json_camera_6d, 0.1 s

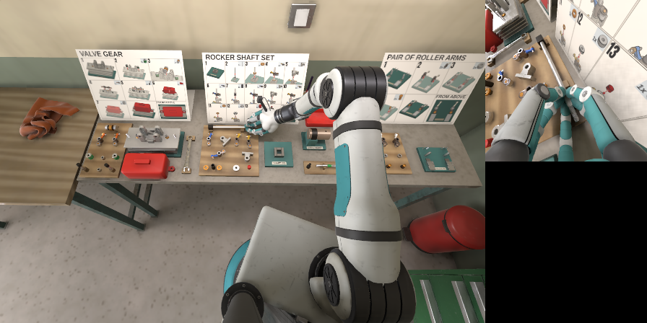R 31 -153 1018, -74 17 65, 67 21 71, 14, tips 0 -14 147, 11 -4 148, 10 14 147, -9 11 147, -10 -3 148. Base. Camera 1705, 0 -44 -90
{"arm": {"position": [0.031, -0.153, 1.018], "rotation": [0.016, -0.962, 0.274, 0.668, 0.214, 0.713], "gripper": 0.014, "thumb": [0.000, -0.014, 0.147], "index": [0.011, -0.004, 0.148], "middle": [0.010, 0.014, 0.147], "ring": [-0.009, 0.011, 0.147], "little": [-0.010, -0.003, 0.148]}, "base": [0.000, 0.000, 0.000]}

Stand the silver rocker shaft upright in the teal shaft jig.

{"arm": {"position": [0.030, -0.155, 1.014], "rotation": [0.015, -0.962, 0.274, 0.669, 0.214, 0.712], "gripper": 0.008, "thumb": [0.000, -0.010, 0.145], "index": [0.004, -0.002, 0.144], "middle": [0.006, 0.009, 0.145], "ring": [-0.005, 0.006, 0.144], "little": [-0.004, -0.001, 0.144]}, "base": [0.000, 0.000, 0.000]}
